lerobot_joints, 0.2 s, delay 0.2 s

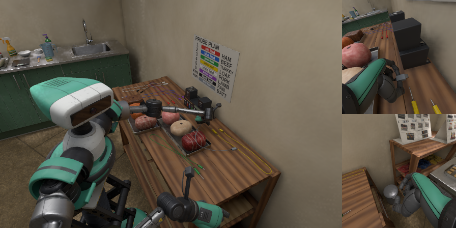R joints 107 75 -90 117 75 -54 82, 537 -214 240, 18 56 -81, 94 -35 -3, 11, tips 18 28 106, 18 66 107, 6 44 74, -10 40 66, -21 39 60. L joints 74 41 -66 48 31 -96 140, 600 533 36, 32 24 -92, 62 -79 1, 4, tips 18 -33 106, 21 -60 108, 6 -43 65, -10 -40 58, -21 -40 53. Torso joints 265. Base. Camera 419 -602 905, -4 82 -57, 100 5 0
{"right_j1.pos": 106.7, "right_j2.pos": 75.2, "right_j3.pos": -90.4, "right_j4.pos": 117.4, "right_j5.pos": 74.9, "right_j6.pos": -53.9, "right_j7.pos": 82.0, "right_grip.pos": 12, "right_thumb_x.pos": 17.9, "right_thumb_y.pos": 28.2, "right_thumb_z.pos": 106.2, "right_index_x.pos": 17.7, "right_index_y.pos": 65.7, "right_index_z.pos": 107.4, "right_middle_x.pos": 6.3, "right_middle_y.pos": 43.5, "right_middle_z.pos": 74.3, "right_ring_x.pos": -9.7, "right_ring_y.pos": 40.5, "right_ring_z.pos": 65.8, "right_little_x.pos": -21.1, "right_little_y.pos": 39.3, "right_little_z.pos": 59.9, "left_j1.pos": 73.6, "left_j2.pos": 41.1, "left_j3.pos": -66.5, "left_j4.pos": 48.4, "left_j5.pos": 30.7, "left_j6.pos": -96.2, "left_j7.pos": 140.4, "left_grip.pos": 4, "left_thumb_x.pos": 18.2, "left_thumb_y.pos": -33.3, "left_thumb_z.pos": 106.3, "left_index_x.pos": 21.0, "left_index_y.pos": -60.2, "left_index_z.pos": 108.1, "left_middle_x.pos": 6.4, "left_middle_y.pos": -43.5, "left_middle_z.pos": 64.9, "left_ring_x.pos": -9.5, "left_ring_y.pos": -40.3, "left_ring_z.pos": 58.0, "left_little_x.pos": -21.4, "left_little_y.pos": -40.4, "left_little_z.pos": 52.6, "t1.pos": 265.4, "forward.pos": 0.0, "left.pos": 0.0, "turn_left.pos": 0.0}

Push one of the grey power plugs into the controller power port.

{"right_j1.pos": 106.7, "right_j2.pos": 75.2, "right_j3.pos": -90.4, "right_j4.pos": 117.4, "right_j5.pos": 74.9, "right_j6.pos": -54.0, "right_j7.pos": 82.0, "right_grip.pos": 12, "right_thumb_x.pos": 17.9, "right_thumb_y.pos": 28.2, "right_thumb_z.pos": 106.2, "right_index_x.pos": 17.6, "right_index_y.pos": 65.9, "right_index_z.pos": 107.5, "right_middle_x.pos": 6.3, "right_middle_y.pos": 43.5, "right_middle_z.pos": 74.5, "right_ring_x.pos": -9.8, "right_ring_y.pos": 40.8, "right_ring_z.pos": 65.9, "right_little_x.pos": -20.7, "right_little_y.pos": 39.3, "right_little_z.pos": 59.9, "left_j1.pos": 73.9, "left_j2.pos": 41.4, "left_j3.pos": -66.3, "left_j4.pos": 48.9, "left_j5.pos": 30.6, "left_j6.pos": -96.8, "left_j7.pos": 140.1, "left_grip.pos": 0, "left_thumb_x.pos": 18.9, "left_thumb_y.pos": -43.1, "left_thumb_z.pos": 100.3, "left_index_x.pos": 20.3, "left_index_y.pos": -48.3, "left_index_z.pos": 101.8, "left_middle_x.pos": 6.4, "left_middle_y.pos": -44.5, "left_middle_z.pos": 62.9, "left_ring_x.pos": -10.5, "left_ring_y.pos": -41.8, "left_ring_z.pos": 56.1, "left_little_x.pos": -21.2, "left_little_y.pos": -40.8, "left_little_z.pos": 51.2, "t1.pos": 265.4, "forward.pos": 0.2, "left.pos": -0.2, "turn_left.pos": 0.0}
